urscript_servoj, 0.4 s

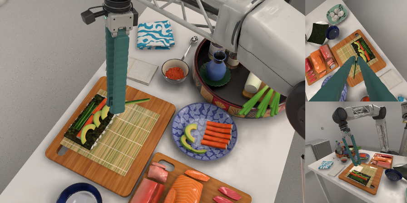R joints -26 21 77 15 89 110, 702 428 118, -22 17 -96, 97 10 -20, 7. Torso joints 151. Camera 184 472 904, 52 -16 -84, -31 -95 0
servoj([-0.4530, 0.3698, 1.3370, 0.2547, 1.5614, 1.9203])
rq_move(246)
set_torso([0.151])

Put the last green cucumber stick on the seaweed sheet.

servoj([-0.5488, 0.4505, 1.2004, 0.2067, 1.6324, 1.7452])
rq_move(244)
